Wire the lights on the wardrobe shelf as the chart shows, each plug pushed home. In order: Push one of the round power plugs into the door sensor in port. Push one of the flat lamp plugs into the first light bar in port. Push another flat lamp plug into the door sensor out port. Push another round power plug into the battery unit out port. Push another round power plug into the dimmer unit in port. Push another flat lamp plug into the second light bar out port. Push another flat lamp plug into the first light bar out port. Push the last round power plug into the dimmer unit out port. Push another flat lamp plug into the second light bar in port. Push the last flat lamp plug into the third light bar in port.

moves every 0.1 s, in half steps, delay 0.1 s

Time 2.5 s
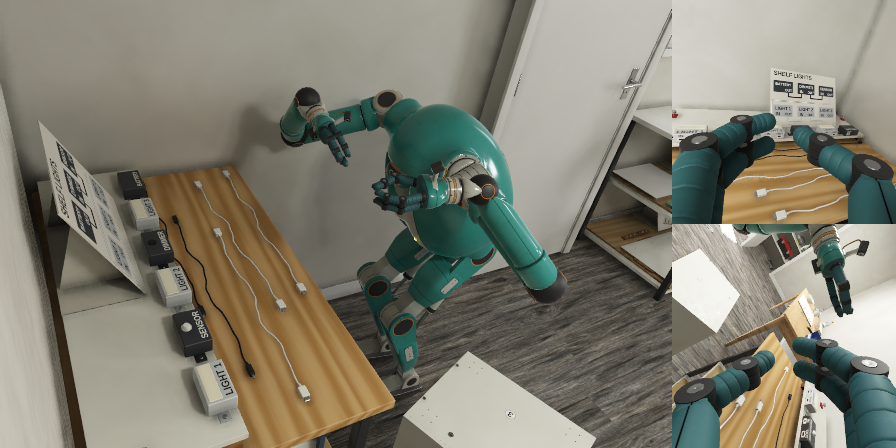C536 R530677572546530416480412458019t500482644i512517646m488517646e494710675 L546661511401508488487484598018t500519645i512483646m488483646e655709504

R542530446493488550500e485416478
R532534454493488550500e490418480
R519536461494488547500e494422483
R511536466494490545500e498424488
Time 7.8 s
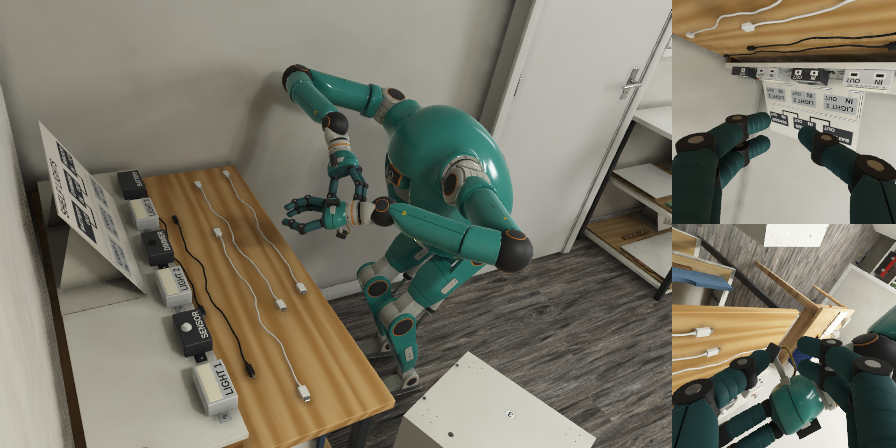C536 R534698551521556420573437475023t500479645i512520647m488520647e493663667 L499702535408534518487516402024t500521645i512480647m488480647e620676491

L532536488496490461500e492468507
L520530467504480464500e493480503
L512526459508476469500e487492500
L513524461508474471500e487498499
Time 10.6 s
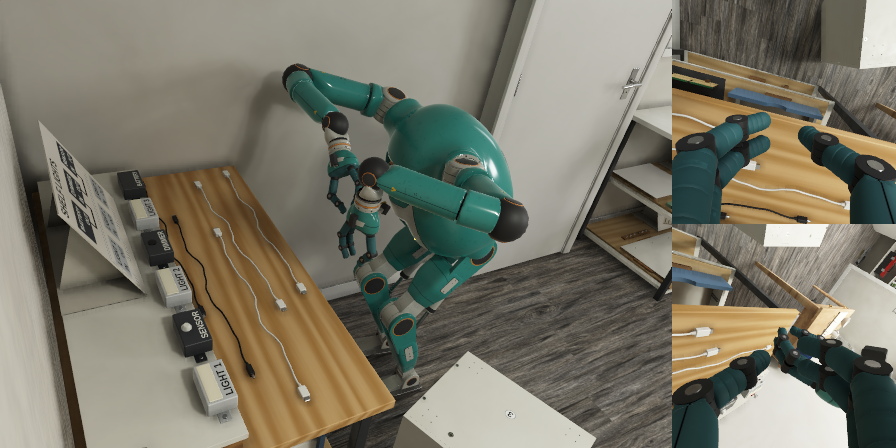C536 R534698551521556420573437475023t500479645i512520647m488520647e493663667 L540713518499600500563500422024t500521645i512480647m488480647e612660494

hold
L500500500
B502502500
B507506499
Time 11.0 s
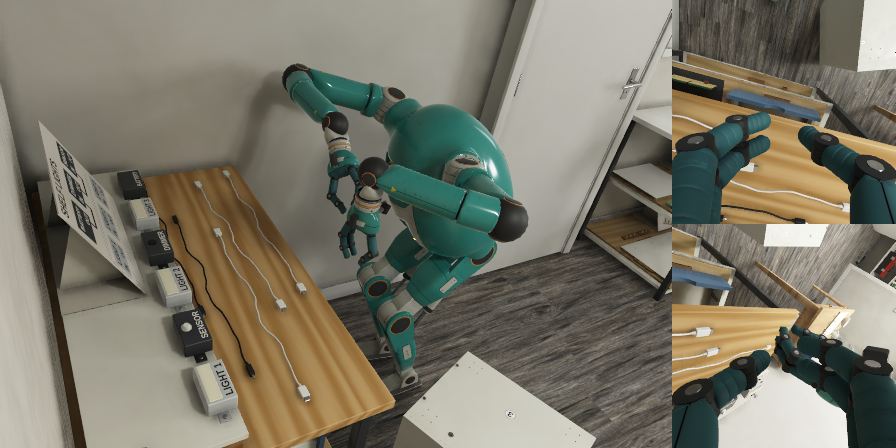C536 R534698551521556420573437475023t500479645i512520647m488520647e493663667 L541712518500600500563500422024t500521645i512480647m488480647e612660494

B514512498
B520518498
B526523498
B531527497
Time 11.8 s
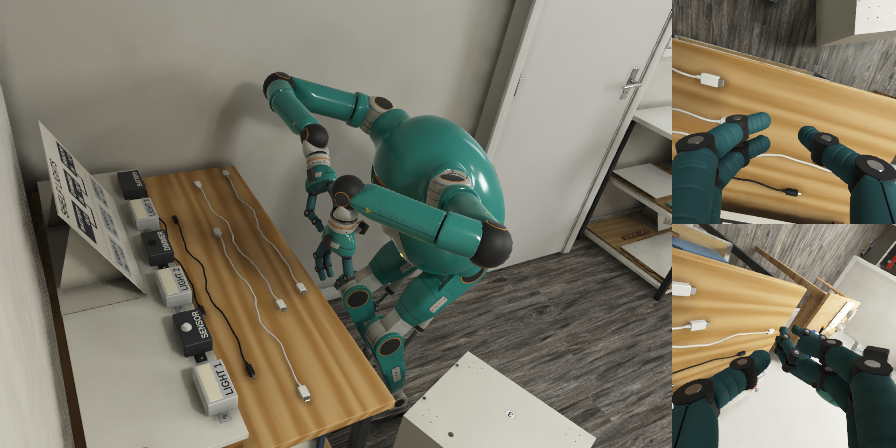C536 R519698526520556420573437474023t500479645i512520647m488520647e481663645 L524712492500600500562500421024t500521645i512480647m488480647e597660470

B538534496
B536532496
B533529496
B529525497
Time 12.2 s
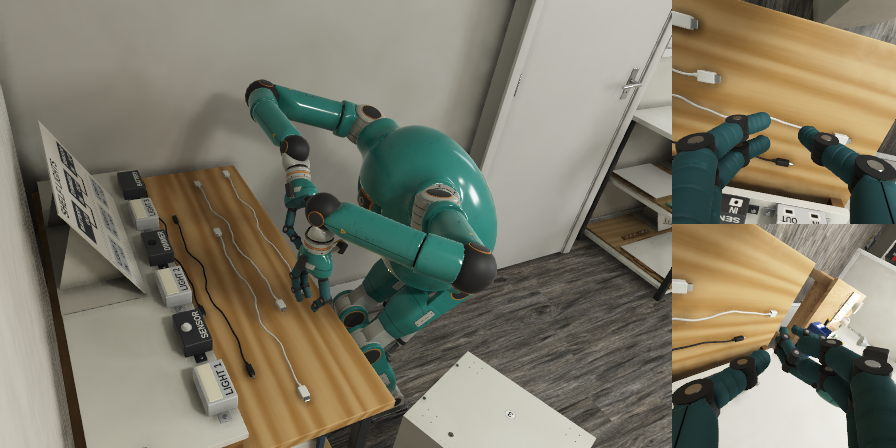C536 R507698507519556420572437473023t500479645i512520647m488520647e470663626 L512713474500600500561500421024t500521645i512480647m488480647e584660451

B523520498
B517515498
B511509499
B504504500
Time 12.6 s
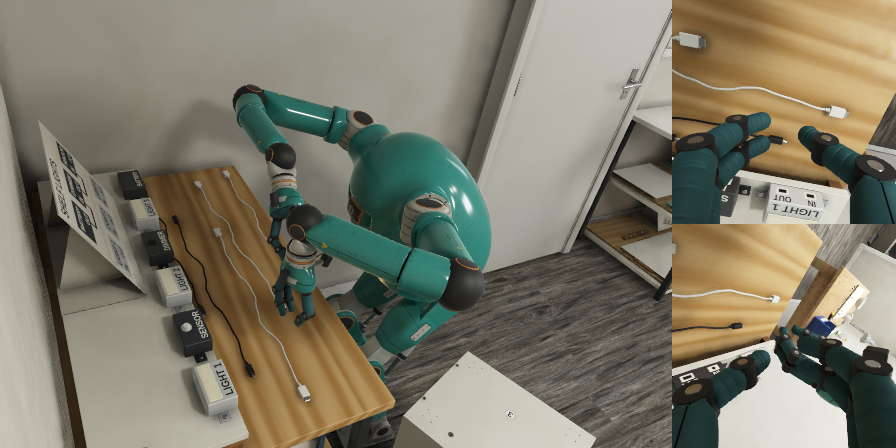C536 R499698497518556419572437472023t500479645i512520647m488520647e463663615 L505713464500600500560500420024t500521645i512480647m488480647e576660439

hold
hold
hold
hold
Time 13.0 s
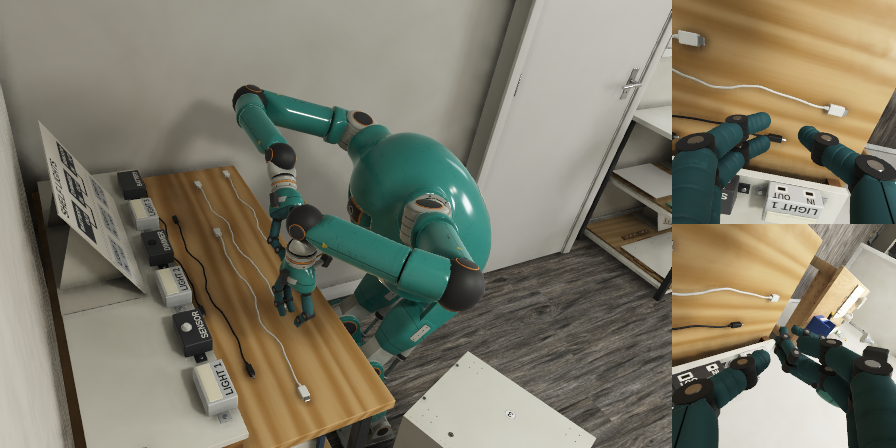C536 R500698497518556419572437472023t500479645i512520647m488520647e462663614 L505712463500600500560500420024t500521645i512480647m488480647e575660437

hold
hold
hold
L485506489500492500500
L469510480500480500500
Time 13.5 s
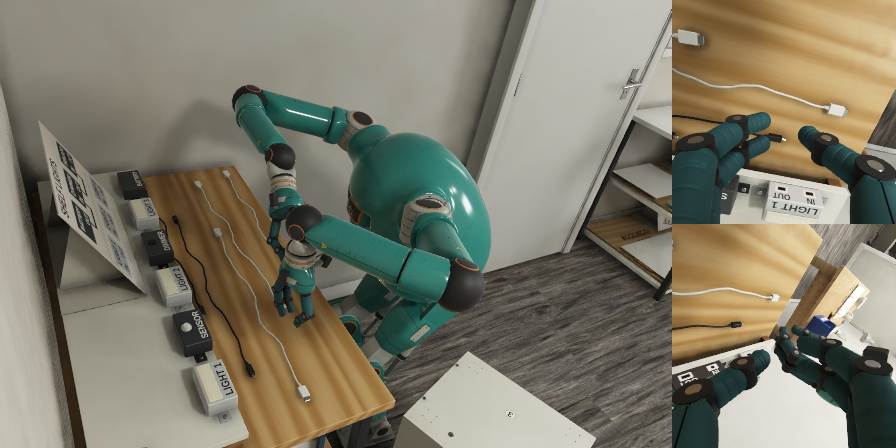C536 R500698497518556419572437472023t500479645i512520647m488520647e462663614 L505712463500600500560500420024t500521645i512480647m488480647e575660437

L463512475500462500500
L463512475500446500500
L462514474501432502500
L460518474501424502500
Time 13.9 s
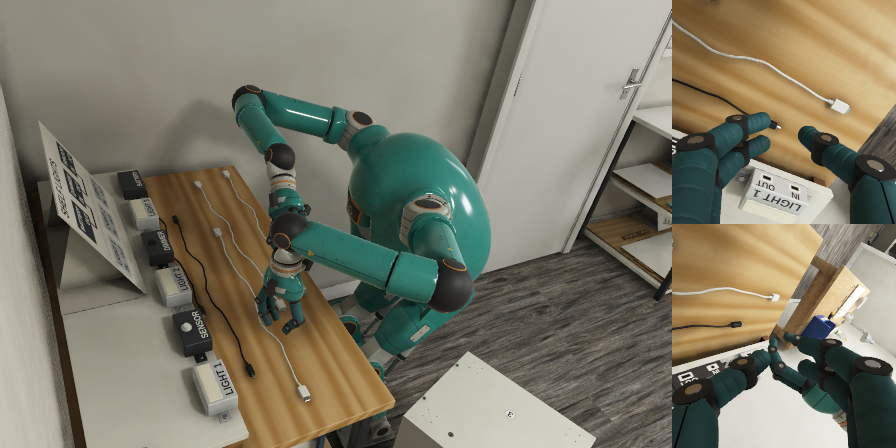C536 R499698496518556419572437472023t500479645i512520647m488520647e462663614 L497715458501600500580499439024t500521645i512480647m488480647e569661437

L460522474503420501500
L463526475502420499500e474502504
L468532478500420500500
L472538483501424502500
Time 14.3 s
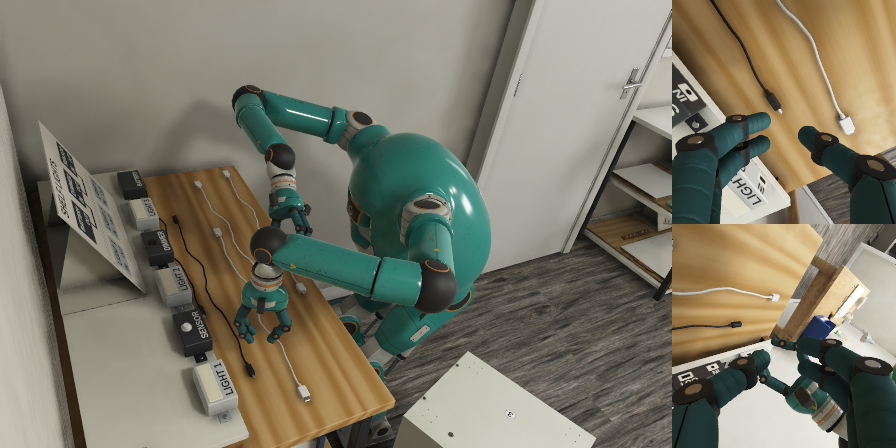C536 R499698496518556419572437472023t500479645i512520647m488520647e462663614 L489720453501600501600499495024t500521645i512480647m488480647e563662438

L480548486501436502500
L488552490500450500500
L493548494500470500500
L497538499
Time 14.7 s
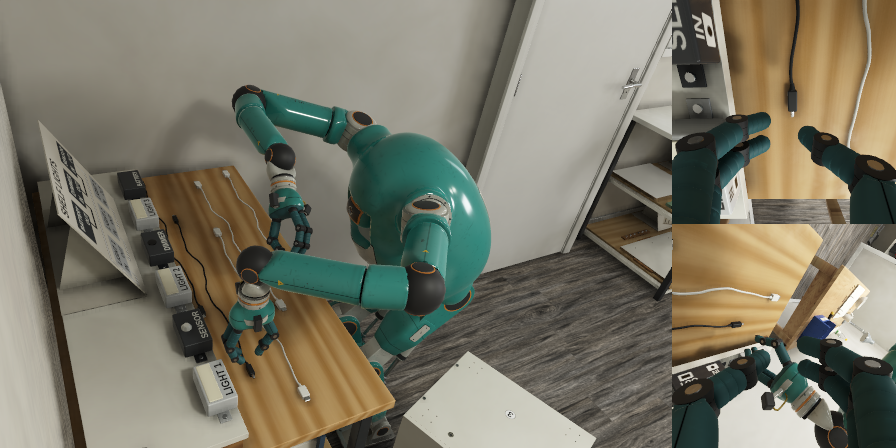C536 R499698496518556419572437472023t500479645i512520647m488520647e462663614 L484730450500600500591499542024t500521645i512480647m488480647e558665438

L500520500
L500506500
hold
hold
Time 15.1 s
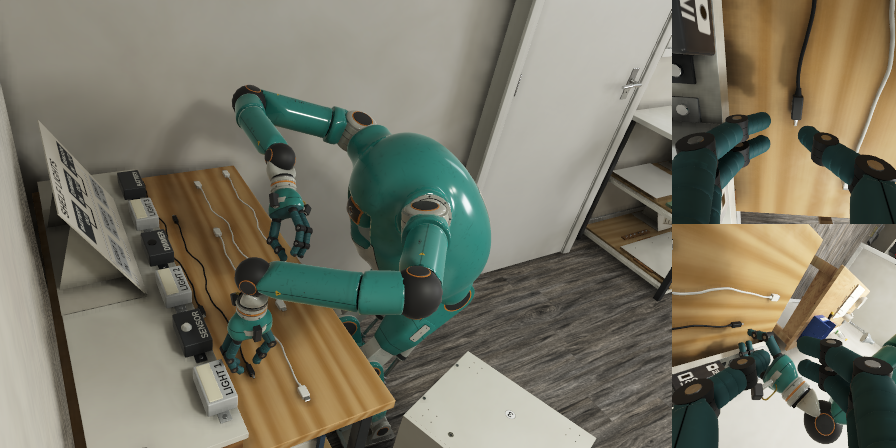C536 R499698497518556419572437472023t500479645i512520647m488520647e462663614 L484735449500600500589500546024t500521645i512480647m488480647e558666438

L504518511
L508536521500502500500
L510544520
L508544516
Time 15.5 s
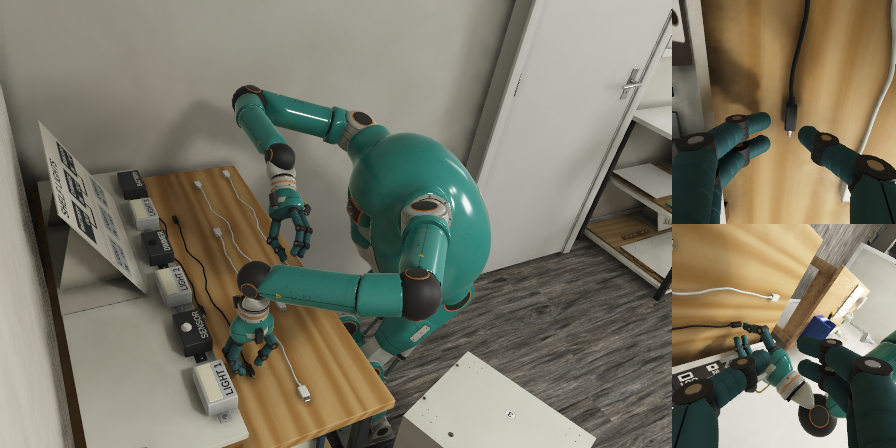C536 R499698497518556419572437472023t500479645i512520647m488520647e462663614 L485740452500600500589500546024t500521645i512480647m488480647e558667438

L504536511
L501524504
L501518502
hold
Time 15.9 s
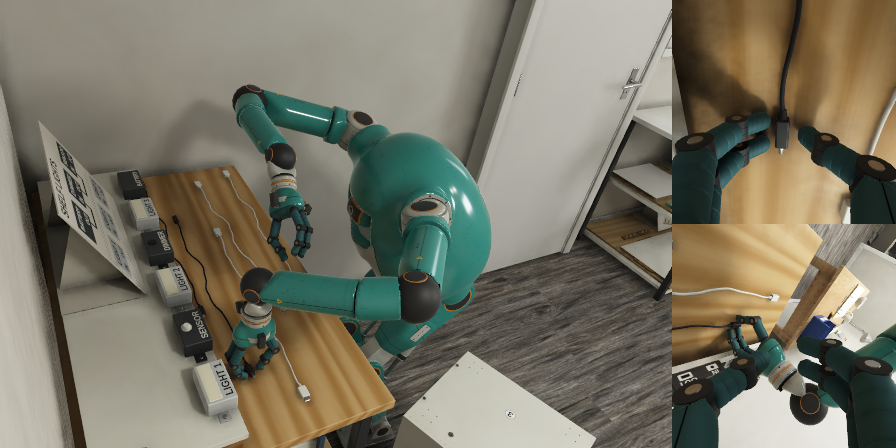C536 R500698497518556419572437472023t500479645i512520647m488520647e462663614 L486745454500600500589500546024t500521645i512480647m488480647e558669437

hold
Lt500501501
Lt500498501i500504500m500504500
L497508503500502500500t500497501i500505500m500505500e493496503
L496500506
L495500504t500496501i500505500m500505500
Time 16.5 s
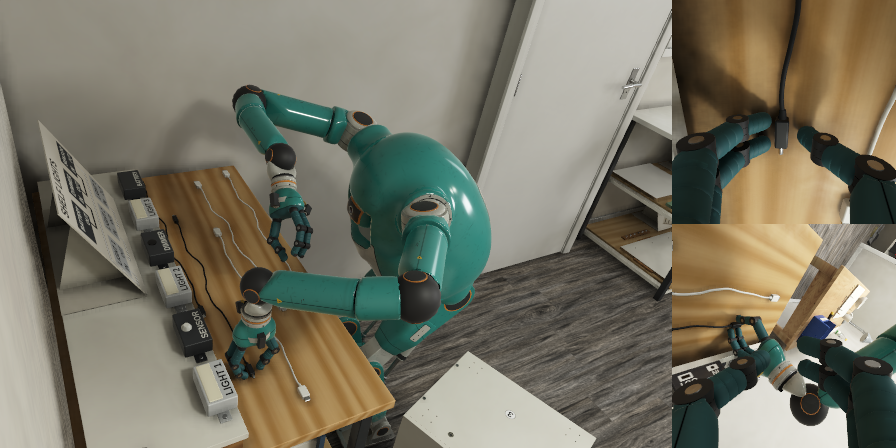C536 R500698497518556419572437472023t500479645i512520647m488520647e462663614 L486745454500600500589500545021t500520645i512482647m488482647e557669437

L496502501t500496500i500505500m500505500
Lt500495500i500505500m500505500
L499504498t500495500i500505500m500505500
L499504498500500500500t500495500i500505500m500505500
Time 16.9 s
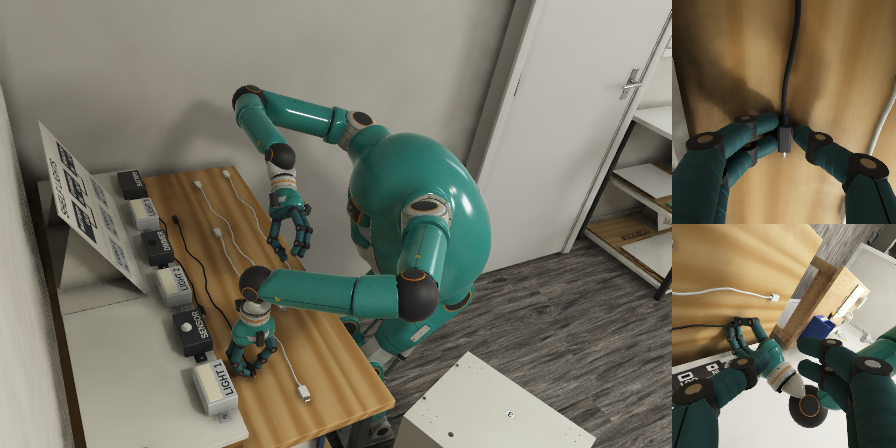C536 R500698497518556419572437472023t500479645i512520647m488520647e462663614 L486745455500600500589500545011t500516646i512488647m488488647e557668438

Lt500499499i500501499m500501499
Lt500482491i500514493m500514493
Lt500466478i500527485m500526485
Lt500457467i500535478m500534478
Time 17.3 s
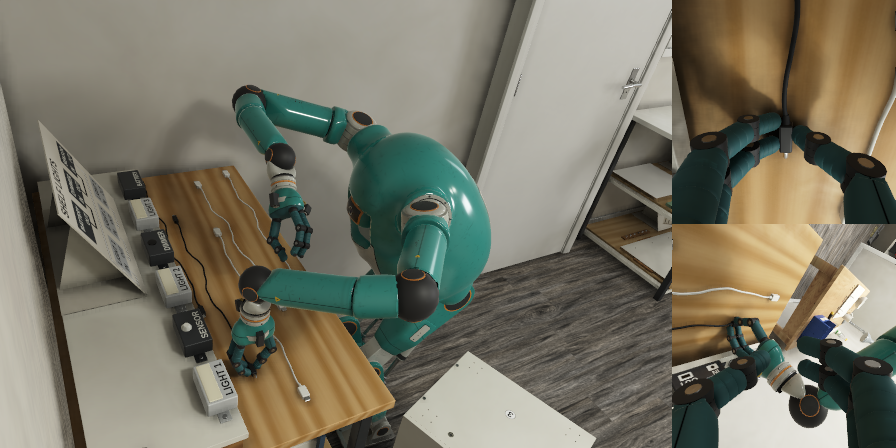C536 R500698497518556419572437472023t500479645i512520647m488520647e462663614 L486745455500600500589500545007t500514645i512490646m488490646e557668438

Lt500459468i500534478
Lt500461469
hold
L499498498t500462470
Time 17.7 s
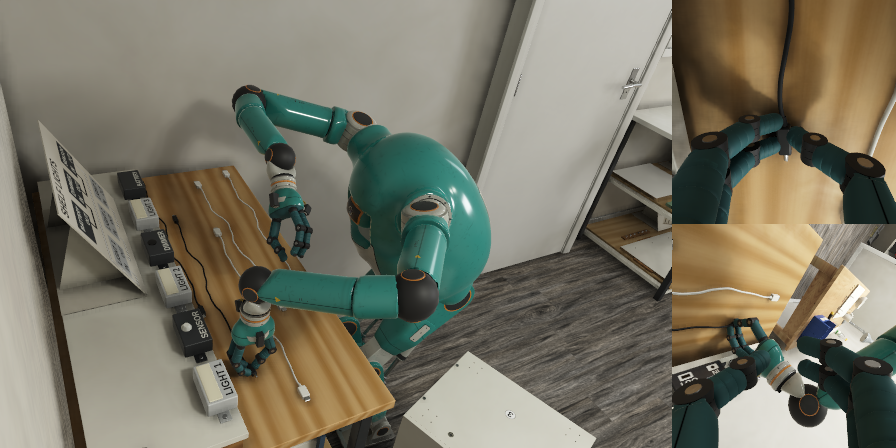C536 R500698497518556419572437472023t500479645i512520647m488520647e462663614 L486745455500600500589500545003t500511643i512491646m488490646e557668438

L499484498
L499464498500502500500t500463473i500532480m500533480
L498448501500516500500t500468478i500529483m500529483
L498444505500534500500t500472483i500525487m500525487
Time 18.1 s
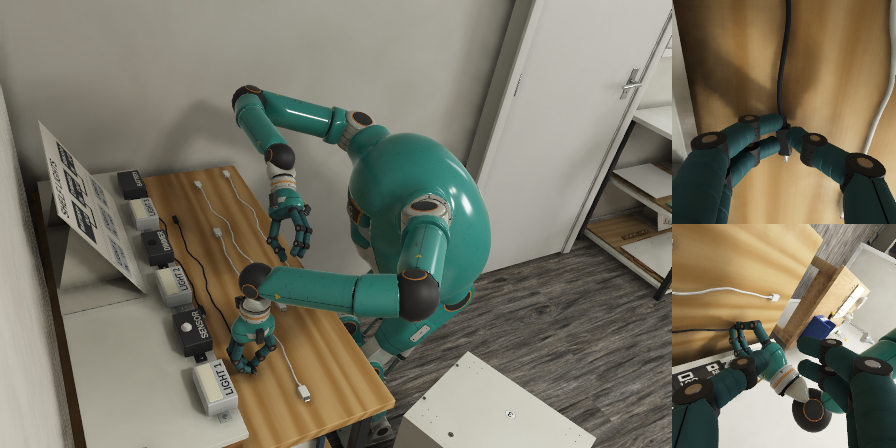C536 R499698496518556419572437472023t500479645i512520647m488520647e462663614 L485741455500600500590500544003t500510643i512491646m488490646e557667438

L495452508500560500500
L493468511499582498500
L489478515497590499500t500470481i500527485m500527485e487492505
L487484518498592501500t500466477i500530482m500530482e485492506
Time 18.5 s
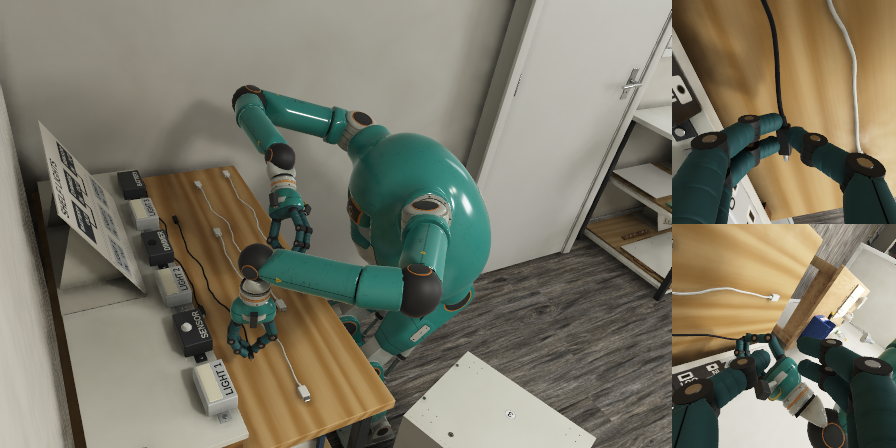C536 R500698497518556419572437472023t500479645i512520647m488520647e462663614 L484731456500600500600500503004t500511643i512490646m488490646e557666438

L486488520498594501500t500463473i500533479m500533479e481500505
L484494521497594499500t500462471i500534478m500534478e479502506
L481498522497592499500
L478500521500586500500t500464473i500533479m500533479
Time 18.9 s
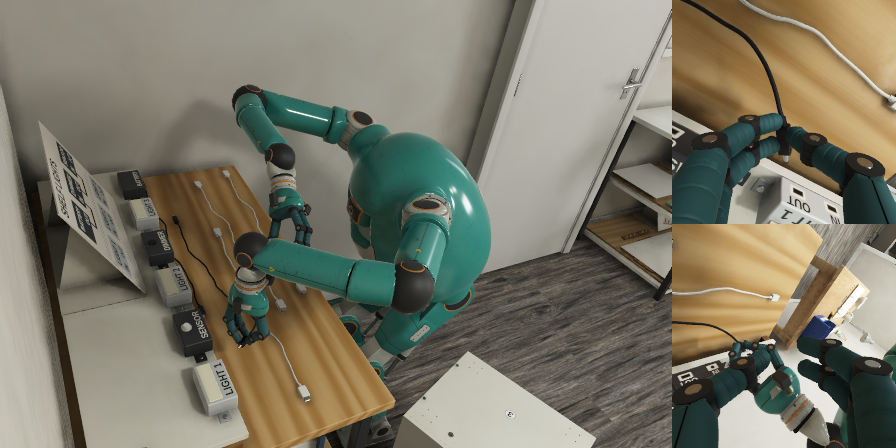C536 R500698496518556419572437472023t500479645i512520647m488520647e462663614 L481729460500600500578500437003t500510643i512490646m488490646e553665439

L467506519500568500500t500467477i500530482m500530482
L455512517498546501500t500471482i500526485m500526485
L455514506498524501500t500472483i500525486m500525486
L466512494
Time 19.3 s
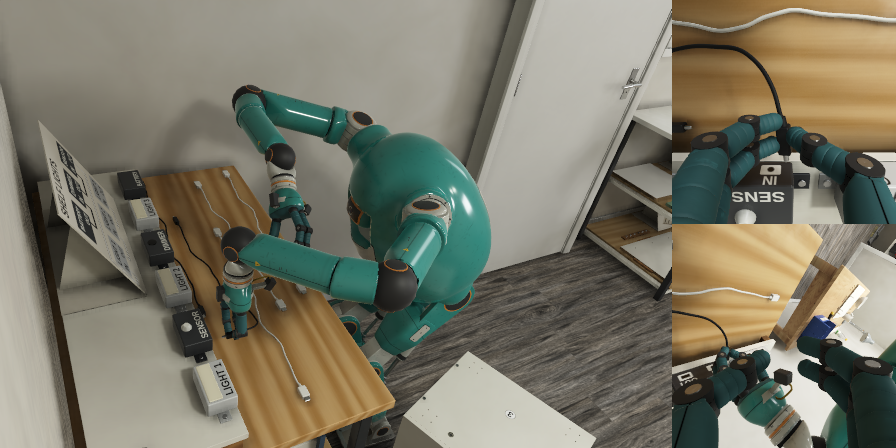C536 R500698496518556419572437472023t500479645i512520647m488520647e462663614 L474730465500600500537500407003t500510643i512490646m488490646e545667442

L482508492
hold
Lt500470481i500527485m500527485
Lt500467477i500530482m500530482
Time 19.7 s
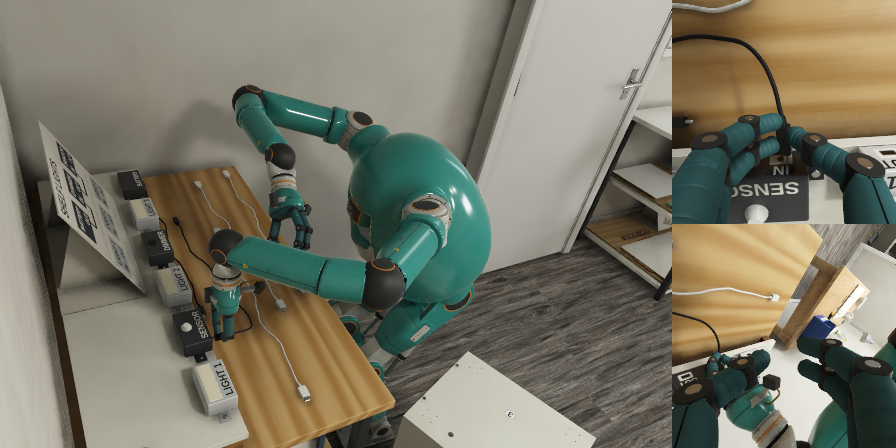C536 R500698497518556419572437472023t500479645i512520647m488520647e462663614 L470732464500600500533500406003t500511643i512490646m488490646e542668443

L499500498502500499500t500462471i500534478m500535478
L500502504502502495500
L499506509503504492500
L498504507503502492500t500464473i500533479m500533479
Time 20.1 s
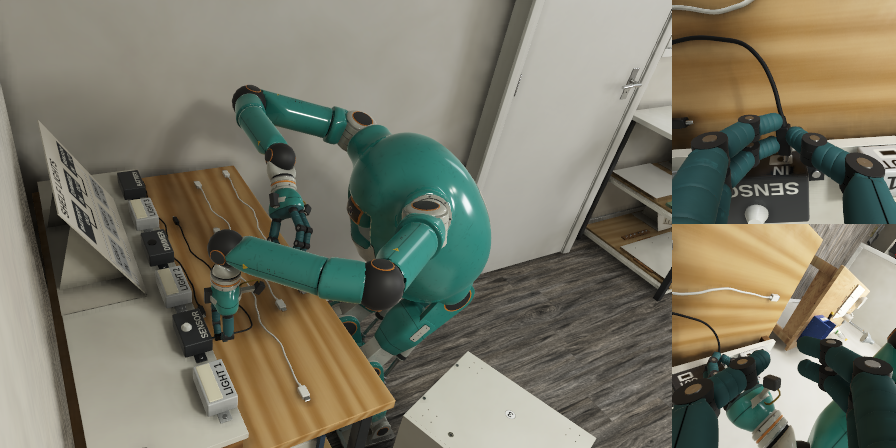C536 R500698496518556419572437472023t500479645i512520647m488520647e462663614 L470732464502600501533500405003t500510643i512490646m488490646e541669443

Lt500468478i500529483m500529483
L495500498500500500500t500472483i500525486m500525486
L492500497
L490500495e495496504
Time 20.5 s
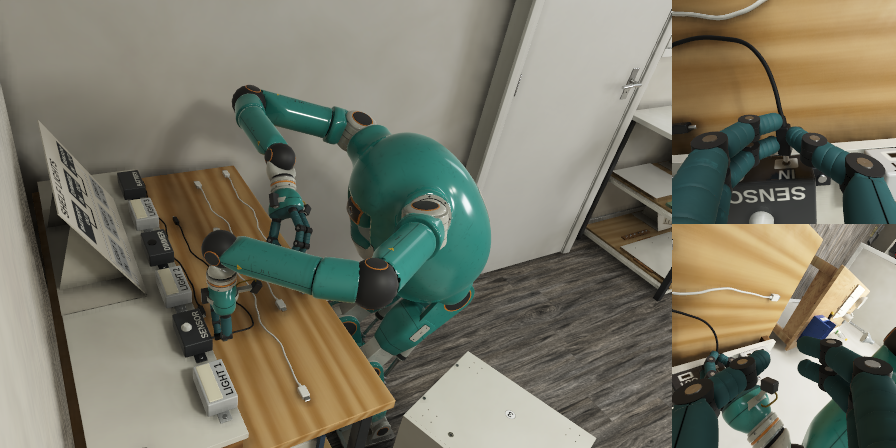C536 R500698497518556419572437472023t500479645i512520647m488520647e462663614 L469732465505600502532501405003t500510643i512490646m488490646e539669444

L489500493t500468479i500528483m500529483e493496505
Lt500465475i500532481m500532481e497494503
Lt500462471i500535478m500535478
hold
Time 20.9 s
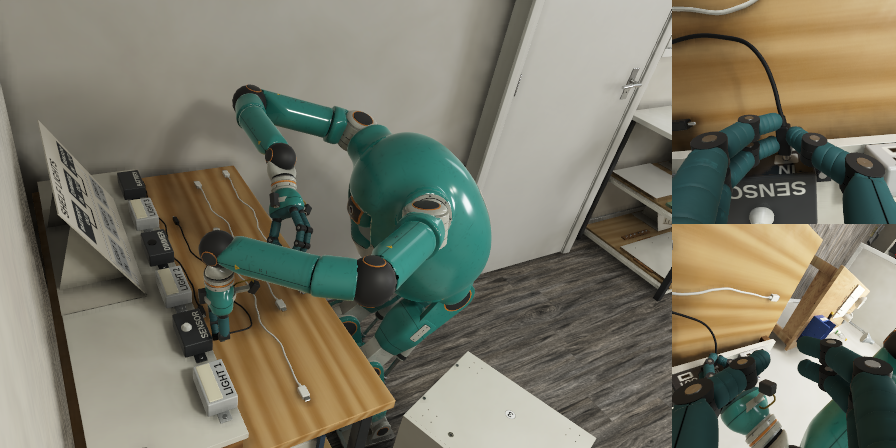C536 R500698497518556419572437472023t500479645i512520647m488520647e462663614 L468732465505600502531501405003t500510643i512490646m488490646e538669445

hold
L489500493
L485500493499500503500
L484500491
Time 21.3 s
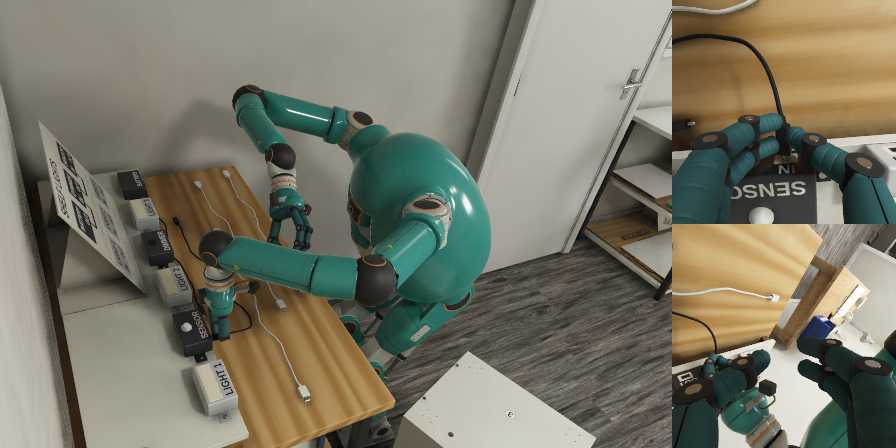C536 R500698497518556419572437472023t500479645i512520647m488520647e462663614 L468732465506600502531501405003t500510643i512490646m488490646e537668445

L481500490498500505500
L481500490
L484500491
hold
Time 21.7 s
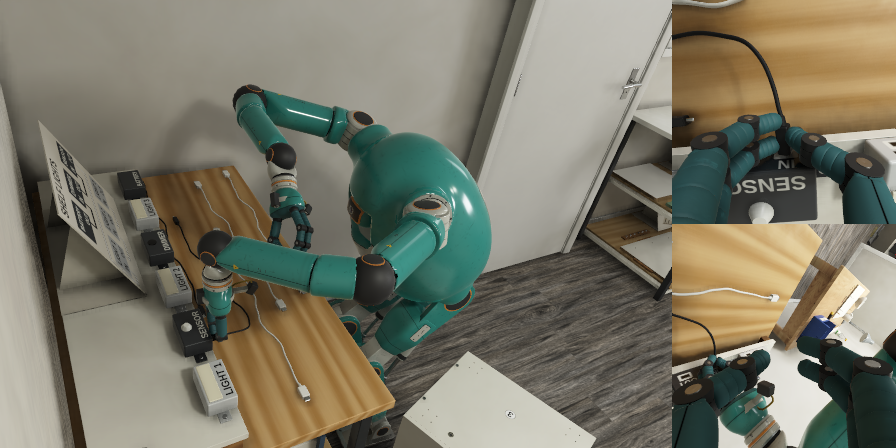C536 R500698497518556419572437472023t500479645i512520647m488520647e462663614 L467732464505600502531500405003t500510643i512490646m488490646e537669446

hold
L490502495
L495502498501498502500
L497502499502498499500
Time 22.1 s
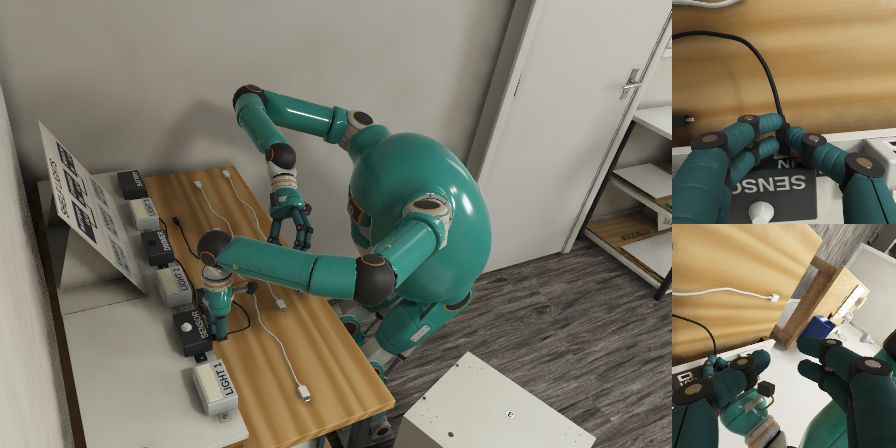C536 R500698497518556419572437472023t500479645i512520647m488520647e462663614 L467732464504600502531500405003t500510643i512490646m488490646e537669445

L500502500
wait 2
Lt500464472i500534478m500534478
Lt500473482i500524485m500525485
Lt500494497i500504496m500505496
Lt500512503i500489500m500490500
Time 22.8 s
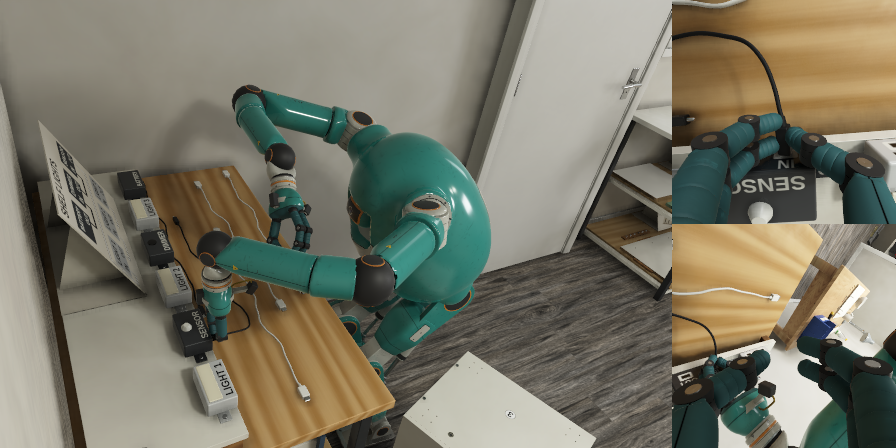C536 R499698497518556419572437472023t500479645i512520647m488520647e462663614 L467732464505600502532501405003t500510643i512490646m488490646e537669445

Lt500515503i500487500m500488500
Lt500516503i500487501m500487501
Lt500508501i500493501m500493501
Lt500502500i500498500m500498500
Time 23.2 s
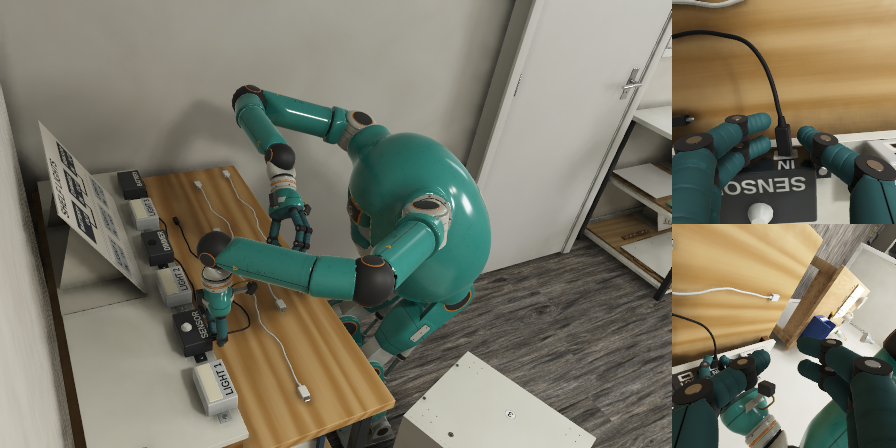C536 R499698497518556419572437472023t500479645i512520647m488520647e462663614 L467733464505600502532501405027t500523645i512479646m488479646e537669445

Lt500499500i500501500
Lt500498500m500501500
hold
L500498500
L500496500
L503484501
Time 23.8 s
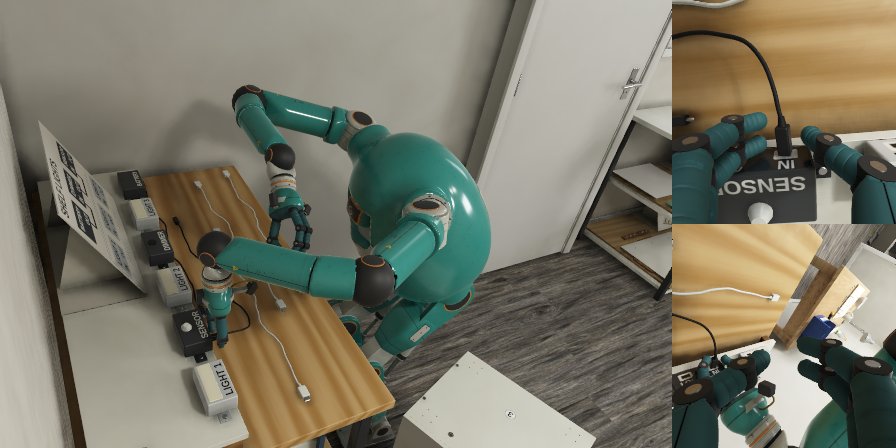C536 R499698496518556419572437472023t500479645i512520647m488520647e462663614 L467732464505600502532501405029t500523645i512477646m488477647e537669445

L510470503
L525460499500496500500
L542458493500488500500
L561472479498464501500
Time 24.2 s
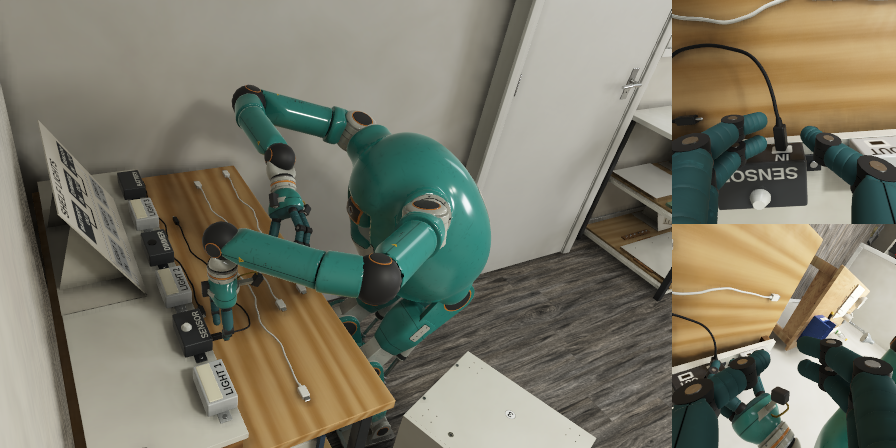C536 R499698497518556419572437472023t500479645i512520647m488520647e462663614 L471726464505600502534501406029t500523645i512477646m488477647e540666444

L573488466498438501500
L571498462498422501500
L564500465498416501500
L560502467498414501500
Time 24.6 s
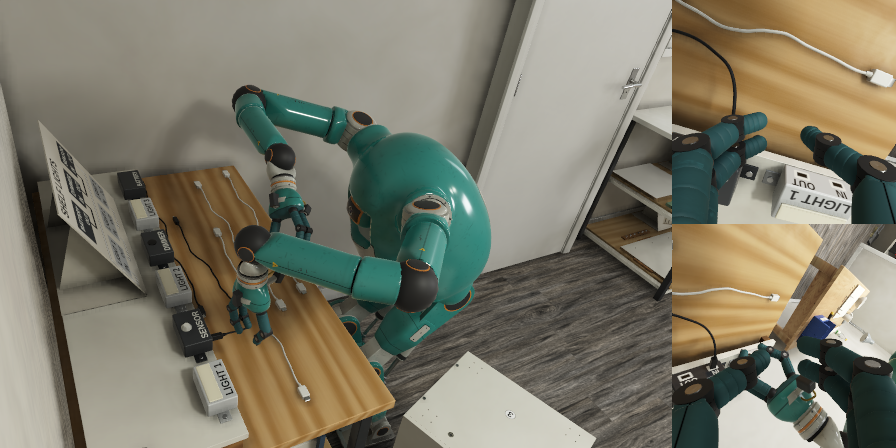C536 R500698496518556419572437472023t500479645i512520647m488520647e462663614 L486723457503600501574499432029t500523645i512477646m488477647e555664439

L560502467500414500500
L561502464500414500500
L562502466500414500500
L562504466499416503500
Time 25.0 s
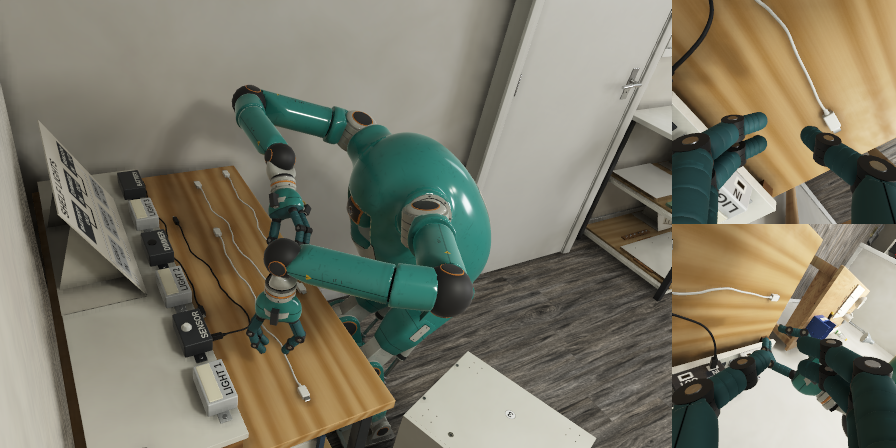C536 R499698496518556419572437472023t500479645i512520647m488520647e462663614 L499723449501600501600499491029t500523645i512477646m488477647e571663437

L563510463499420503500
L559526465500440500500
L551540470502462499500
L530544482500482500500
